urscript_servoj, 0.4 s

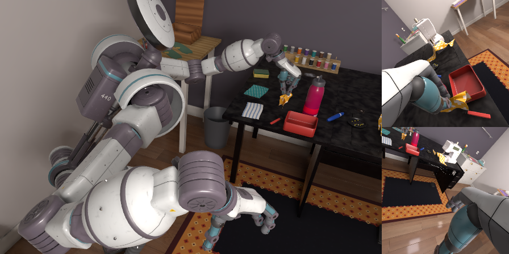R joints -38 35 116 111 111 -95 -29, 112 -732 1034, 0 0 -100, 100 0 0, 119, tips 21 -14 152, 30 130 154, 6 130 155. L joints 102 18 -45 89 54 -86 9, 861 -41 911, 1 0 -100, -75 66 -1, 0, tips 22 -47 154, 26 -66 155, 9 -56 79. Torso joints 269. Base. Camera -211 -1102 1643, 38 73 -56, 90 -43 5
servoj([-0.6613, 0.6066, 2.0219, 1.9410, 1.9399, -1.6649, -0.5070]) # right
rq_move(0) # right
set_thumb([0.021, -0.014, 0.152]) # right
set_index([0.030, 0.130, 0.154]) # right
set_middle([0.006, 0.130, 0.155]) # right
servoj([1.7755, 0.3125, -0.7799, 1.5568, 0.9379, -1.5059, 0.1653]) # left
rq_move(255) # left
set_thumb([0.022, -0.047, 0.154]) # left
set_index([0.026, -0.066, 0.155]) # left
set_middle([0.009, -0.056, 0.079]) # left
set_torso([0.269])
set_base([0.000, 0.000, 0.0000])

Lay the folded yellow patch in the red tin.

servoj([1.8285, 0.1420, -0.8452, 1.4441, 0.7928, -1.5082, 0.3316]) # left
set_thumb([0.022, -0.058, 0.151]) # left
set_index([0.026, -0.056, 0.153]) # left
set_base([0.000, 0.000, 0.0001])
